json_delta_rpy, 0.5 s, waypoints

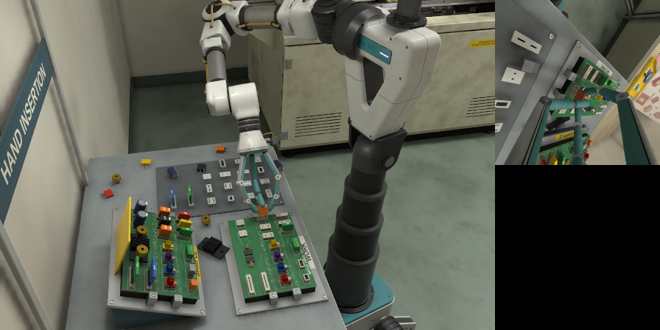R 331 -30 62, 14 60 -79, 20 76 62, 28, tips 0 20 187, 18 11 200, -17 11 200. Base. Camera 758 748 892, -35 -71 -61, -89 45 -1

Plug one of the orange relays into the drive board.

{"arm": {"position": {"x": -0.2, "y": 0.2, "z": 0.1}, "rotation": {"roll": 0.1, "pitch": 0.1, "yaw": 0.0}, "grip": 0.07, "thumb": {"thumb_x": 0.0, "thumb_y": -2.0, "thumb_z": 0.0}, "index": {"index_x": -12.0, "index_y": -1.0, "index_z": -3.0}, "middle": {"middle_x": 12.0, "middle_y": -1.0, "middle_z": -3.0}}}
